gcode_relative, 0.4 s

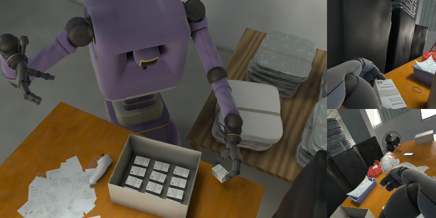R 431 -426 422, 46 75 -48, 83 -56 -8, 83, tips 17 -11 104, 26 92 107, 7 92 107. L 754 134 116, 34 -69 -63, -94 -27 -21, 54, tips 17 -4 106, 26 -74 106, 7 -74 106. Camera 1302 -337 1244, -61 24 -75, 33 94 3

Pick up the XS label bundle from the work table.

T2 G91 G1 X2.1 Y0.4 Z67.5 A7.4 B-11.7 C-9.3 S39.7
